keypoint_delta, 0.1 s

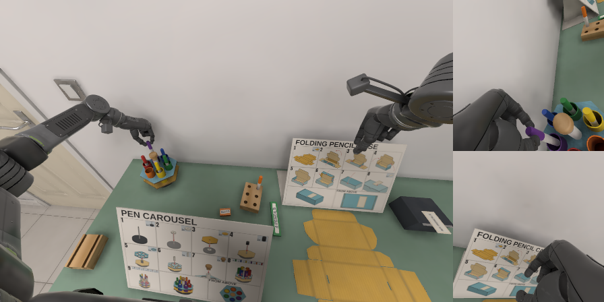R 335 289 300, 0 100 0, 50 0 86, 11, tips 15 28 124, 15 66 125, 6 43 74, -10 40 66, -21 39 60. L -341 487 520, 1 100 0, -85 1 -52, 3, tips 16 -34 124, 16 -59 126, 7 -45 63, -10 -43 56, -22 -42 50. Base. Head 5 46. Camera 690, 0 72 69, 100 0 0

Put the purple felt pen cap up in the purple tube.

R500500500502500504498500496t500500500i500500500m500500500r500500500l500500500 L500530500503500502495500498t500490497i502512496r500500500l500500500 B500500500 E500500
